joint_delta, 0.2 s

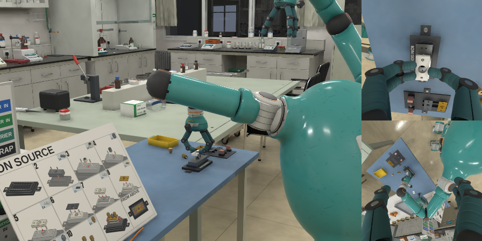R joints 163 35 -51 68 132 -115 -91, 283 64 507, -3 26 -97, -99 -14 -1, 126, tips 0 -75 146, 12 74 147, -12 74 147. L joints 131 102 -107 126 -77 76 87, 395 323 55, -6 -4 -100, 77 64 -7, 20, tips 0 20 129, 12 -17 131, -12 -17 131. Torso joints 369. Base. Camera -1019 911 567, 91 -33 -24, -35 -94 -1

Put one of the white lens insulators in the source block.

Rm500500500 L498500500498502499497485t500494498i500504498m500505498 B500500500
